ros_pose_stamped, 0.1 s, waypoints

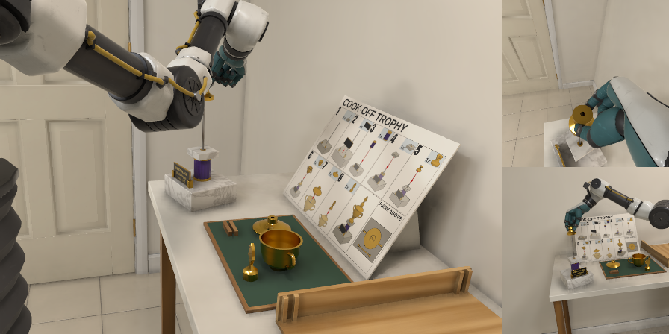R 676 -331 280, 11 52 -85, 98 -20 0, 6, tips 15 33 124, 15 63 125, 6 45 62, -10 43 56, -22 42 51. Base. Camera -458 -440 498, 94 -1 -34, 1 -100 6
pose: {position: {x: 0.6759, y: -0.3308, z: 0.2804}, orientation: {x: -0.743, y: -0.610, z: -0.215, w: 0.174}}
gripper: {position: 0.0060}
thumb: {thumb_x: 0.0149, thumb_y: 0.0332, thumb_z: 0.1241}
index: {index_x: 0.0152, index_y: 0.0634, index_z: 0.1251}
middle: {middle_x: 0.0064, middle_y: 0.0451, middle_z: 0.0624}
ring: {ring_x: -0.0101, ring_y: 0.0431, ring_z: 0.0558}
little: {little_x: -0.0219, little_y: 0.0418, little_z: 0.0513}
base: {forward: 0.0000, left: 0.0000, turn_left: 0.000}

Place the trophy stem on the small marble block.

pose: {position: {x: 0.6760, y: -0.3313, z: 0.2684}, orientation: {x: -0.744, y: -0.610, z: -0.211, w: 0.174}}
gripper: {position: 0.0000}
thumb: {thumb_x: 0.0171, thumb_y: 0.0511, thumb_z: 0.1183}
index: {index_x: 0.0186, index_y: 0.0472, index_z: 0.1197}
middle: {middle_x: 0.0064, middle_y: 0.0452, middle_z: 0.0624}
ring: {ring_x: -0.0102, ring_y: 0.0434, ring_z: 0.0556}
little: {little_x: -0.0213, little_y: 0.0413, little_z: 0.0522}
base: {forward: -0.0003, left: -0.0004, turn_left: 0.001}
